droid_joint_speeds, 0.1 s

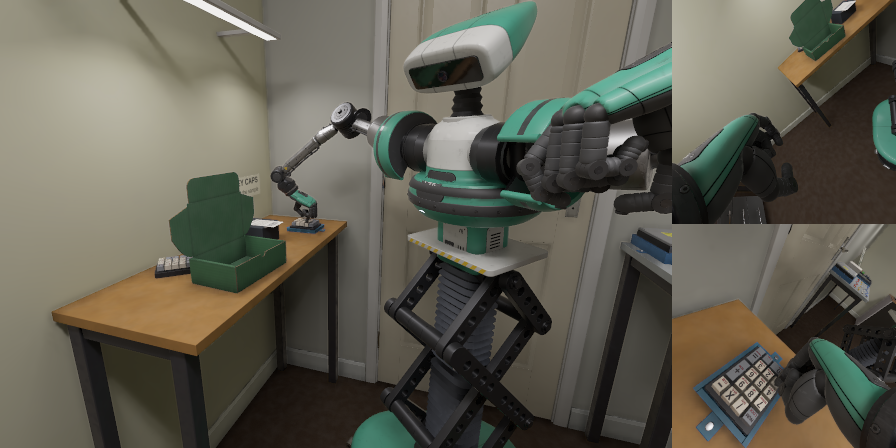R joints -3 110 -43 77 -62 87 -1, 160 -663 47, -6 -14 -99, -89 45 -1, 0, tips 21 43 81, 18 43 123, 6 44 75, -10 40 66, -22 38 60. L joints 81 109 -51 106 129 -86 -44, 327 442 324, 1 0 -100, -65 76 -1, 16, tips 17 -25 107, 17 -69 108, 7 -43 74, -10 -40 66, -21 -39 60. Torso joints 281. Base. Camera 640 602 392, -42 -87 -26, -90 43 0

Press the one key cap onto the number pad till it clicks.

[0.13, 0.17, -0.35, 0.02, 0.13, -0.13, -0.21, 1.00, 0.000, 0.000, 0.000, -0.001, 0.023, 0.005, 0.000, 0.000, 0.000, 0.000, 0.000, 0.000, 0.000, 0.000, 0.000, 0.02, 0.06, -0.06, -0.03, 0.05, 0.00, -0.09, 0.83, 0.000, 0.000, 0.000, 0.000, 0.000, 0.000, 0.000, 0.000, 0.000, 0.000, 0.000, 0.000, 0.000, 0.000, 0.000, 0.001, 0.003, -0.005, 0.00]
